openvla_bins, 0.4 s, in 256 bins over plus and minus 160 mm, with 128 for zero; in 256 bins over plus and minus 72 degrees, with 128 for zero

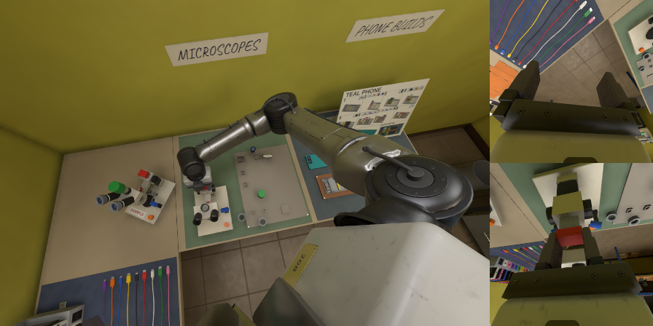R -167 95 709, 4 57 82, 98 -17 8, 35. L -367 404 384, 0 36 93, 64 -71 28, 94. Base. Head -50 69. Camera 1647, 0 -36 -93

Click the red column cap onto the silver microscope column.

128 129 130 128 128 128 2 128 128 128 128 128 128 255 128 128 128 128 128
